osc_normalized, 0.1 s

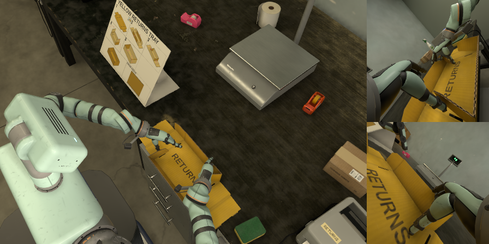R 502 -63 834, 35 29 -89, 80 41 45, 62, tips 13 -11 103, 13 90 103, 5 37 63. L 427 84 880, 26 -37 -89, -66 60 -44, 59, tips 14 9 104, 13 -89 104, 5 -37 63. Base. Camera 87 -472 2062, 32 44 -84, 81 -59 0

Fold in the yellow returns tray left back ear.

[-0.001, 0.002, 0.000, 0.000, 0.000, 0.000, -0.62, 0.000, 0.000, 0.000, 0.000, 0.000, 0.000, 0.000, 0.000, 0.000, 0.087, 0.045, 0.007, 0.000, 0.000, 0.000, -0.50, 0.000, 0.000, 0.000, 0.000, 0.000, 0.000, 0.000, 0.000, 0.000, 0.000, 0.000, 0.000]
